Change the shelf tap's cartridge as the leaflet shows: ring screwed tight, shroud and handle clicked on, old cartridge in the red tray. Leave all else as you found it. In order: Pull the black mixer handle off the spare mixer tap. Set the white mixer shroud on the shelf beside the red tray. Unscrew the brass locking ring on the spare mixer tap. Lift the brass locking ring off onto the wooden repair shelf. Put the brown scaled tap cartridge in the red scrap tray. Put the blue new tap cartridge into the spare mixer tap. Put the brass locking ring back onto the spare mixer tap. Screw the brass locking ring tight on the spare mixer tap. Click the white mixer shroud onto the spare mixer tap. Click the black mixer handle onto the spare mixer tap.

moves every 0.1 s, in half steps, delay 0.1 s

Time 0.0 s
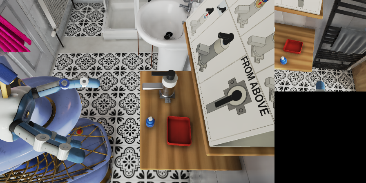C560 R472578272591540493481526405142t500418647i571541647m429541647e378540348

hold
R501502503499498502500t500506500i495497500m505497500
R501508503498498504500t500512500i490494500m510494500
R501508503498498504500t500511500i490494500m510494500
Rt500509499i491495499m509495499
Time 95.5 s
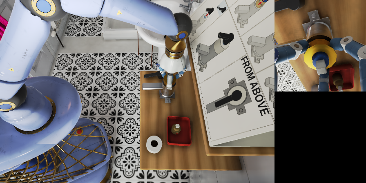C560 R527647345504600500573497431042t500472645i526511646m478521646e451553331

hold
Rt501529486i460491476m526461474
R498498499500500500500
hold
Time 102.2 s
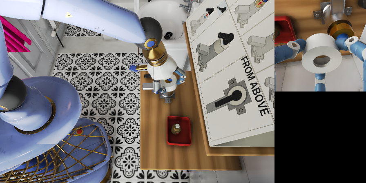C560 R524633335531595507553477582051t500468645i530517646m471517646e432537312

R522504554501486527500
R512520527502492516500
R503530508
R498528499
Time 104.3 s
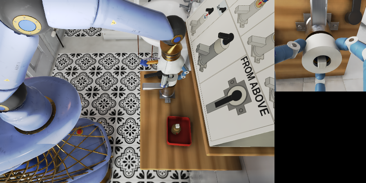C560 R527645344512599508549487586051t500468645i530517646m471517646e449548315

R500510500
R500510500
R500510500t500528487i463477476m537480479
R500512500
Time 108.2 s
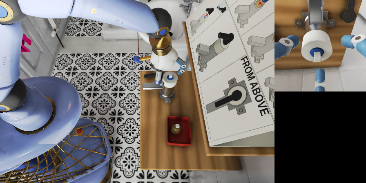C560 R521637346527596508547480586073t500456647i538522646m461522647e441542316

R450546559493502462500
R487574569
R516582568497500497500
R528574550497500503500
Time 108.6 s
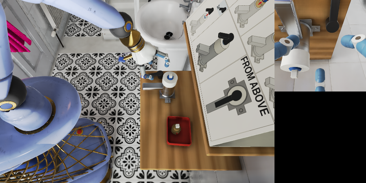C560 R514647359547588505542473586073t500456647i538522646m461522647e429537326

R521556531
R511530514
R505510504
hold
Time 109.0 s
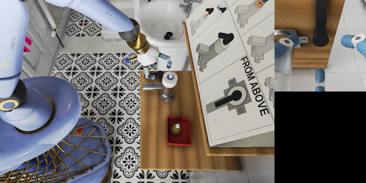C560 R518657365546589504543474587073t500456647i538522646m461522647e437545336

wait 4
R501500498
hold
hold
hold
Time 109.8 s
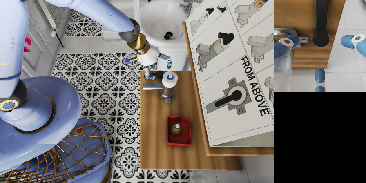C560 R518657365546589504543474587073t500456647i538522646m461522647e438545336

R505520502497500501500t500505500i496497500m505498500
R512538503497500503500t500510500i491495500m509495500
R514546504497500503500t500508499i490494499m510494498
R510542502495500502500t500501500i499500500m501499500
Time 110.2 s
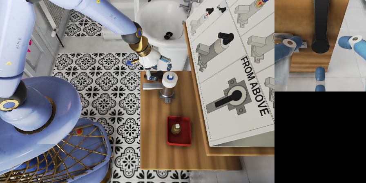C560 R520663365545589502543476587060t500462647i533519646m467519647e440547338

R505526502t500502500i498499500m502499500
Rt500510498i489493497m512493497
Rt500520494i476486491m525486490
Rt500522492i474485488m527485487
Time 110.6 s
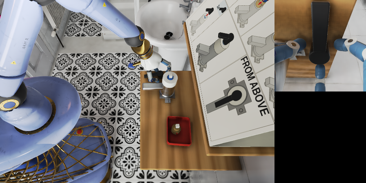C560 R521667366544590500543478588042t500470645i525514645m476514645e443551342

Rt500496502i505503503m495503503
R499500497t500500501i500500502m500500502
Rt500509497i489494496m511494496
R501502498t500519493i478487488m522487488
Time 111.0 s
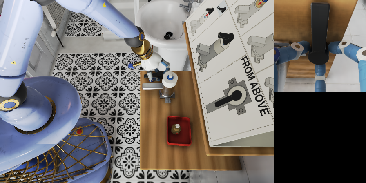C560 R520668366544590500543478588030t500475645i519511644m481511644e443551342

hold
R500500500t500517493i480489488m520488488
R500498500
R500488500
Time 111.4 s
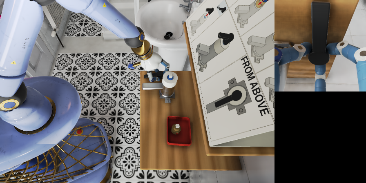C560 R520668365544590500543478588024t500478644i517510644m484510644e444551342

R500472500
R500448496502500496500
R501424492501500492500
R502402486499500487500
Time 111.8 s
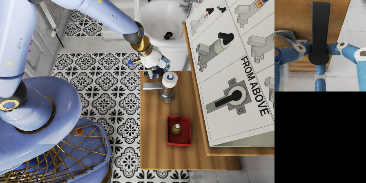C560 R521660365546589501543477587024t500478644i517510644m484510644e441548339

R504390476498502484500
R511390461499502493500
R518404445500502511500
R527440429499504537500
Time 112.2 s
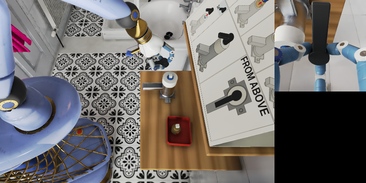C560 R522636358552585500542474587024t500478644i517510644m484510644e430539330

R530478428501502557500
R523508449503500556500
R512520473504500541500
R505514489502500521500
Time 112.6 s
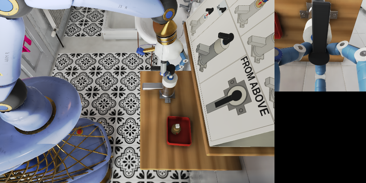C560 R527633345519598500549491587024t500478644i517510644m484510644e441543320

R502506496501500507500
hold
hold
R502500501t500520490i476486485m524485485
R504500502497496497500t500524487i471483479m529482479
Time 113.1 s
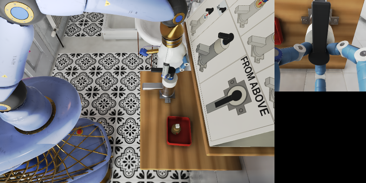C560 R527634345513599500549493587024t500478644i517510644m484510644e446546320

R507504503496494494500t500525486i470482478m530482478
R504506502m530482477
R503508499
R501508498
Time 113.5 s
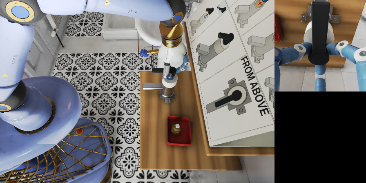C560 R528635345516599499547493588024t500478644i516509644m484509644e446546320

R500510500
R500512500
R500514500
R500510500
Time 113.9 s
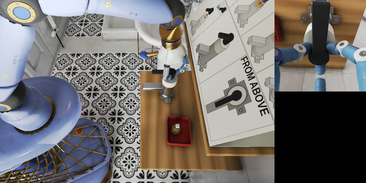C560 R528637345516599499547493588023t500478644i516509644m484509644e447547320

R500510500
R500512500
R502512501
R502516501
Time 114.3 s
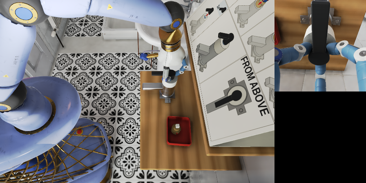C560 R528639345516599499547493588023t500478644i517509644m485510644e447547320

R502520501
R502524501
R502526501
hold
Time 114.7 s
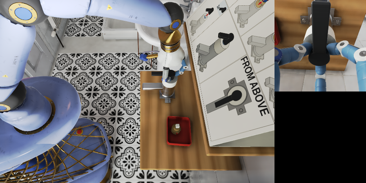C560 R528639345516599499547493588023t500479644i516510643m485510643e447547321

hold
R504514502
R504504502
R504498502
R502494501
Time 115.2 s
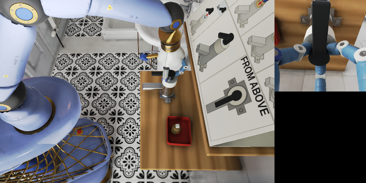C560 R528639345516599499547494588023t500478644i517509643m485510643e447547321

R502494501
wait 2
R502494501
hold
R502492501
hold
Rt500526486i469483477m529483478
hold
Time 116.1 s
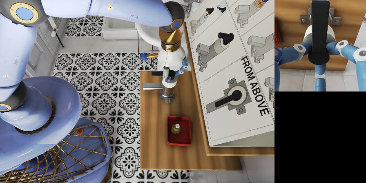C560 R528639345515599499547494588023t500478644i517509644m485509644e447547320

hold
R502496501t500514494i483491490m516490491
R502498501t500499500i499500500m501500500
R502500501i501500500m499500500
R502502501t500499500i501501500m499501500
Rt500499500i501501500m499501500
Rt500498500i501501500m498501500
Rt500494501i507505501m492504501
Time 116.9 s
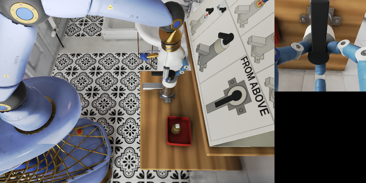C560 R528639345516599499547493588029t500474645i519510645m483510644e447547321

Rt500492501i508505501m491505501
Rt500494501i506504501m492504501
R498496499499498497500i505503501m494503501
R496478498500498491500t500493501i508505501m491505501
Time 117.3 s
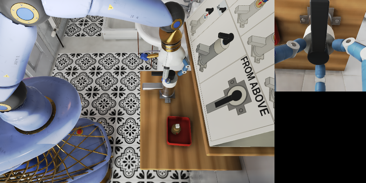C560 R528639345516599499547493588046t500467646i527515646m474515645e447547321

R487458499502500481500t500488501i512507501m488507501
R463440499501500468500t500487500i512508500m487507500
R436432500500500456500m491505500
R412440500499500453500
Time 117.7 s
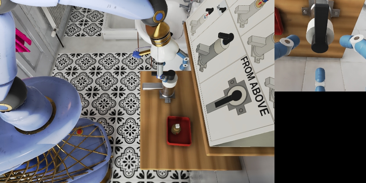C560 R523629345534594500544484588074t500454647i538522647m462522646e436540319

R399454501498500455500t500499500i502501500
R396462502499500458500
R404466503499500462500
R427476502500500471500
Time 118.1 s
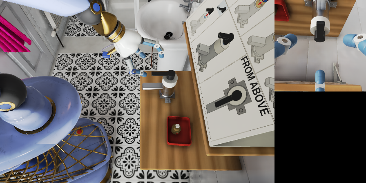C560 R503619345564577500536470588080t500452646i541524646m459524646e403530314

R453484501500500480500
R478494499500502491500
hold
R502500501
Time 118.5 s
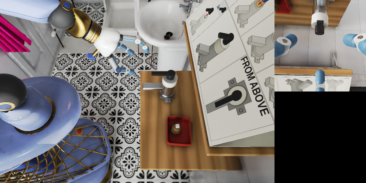C560 R494615344573568500532465588080t500452646i541524646m459524646e389530309

R502500501500500500500
hold
hold
hold
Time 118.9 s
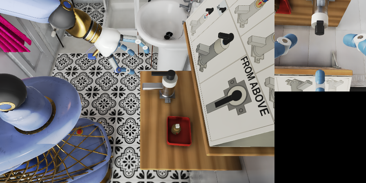C560 R494615345573568500532465588080t500452646i541524646m459524646e389529309

hold
hold
hold
hold
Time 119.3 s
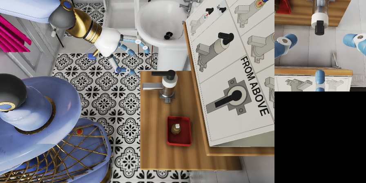C560 R494615345573568500532465588080t500452646i541524646m459524646e389529309

hold
hold
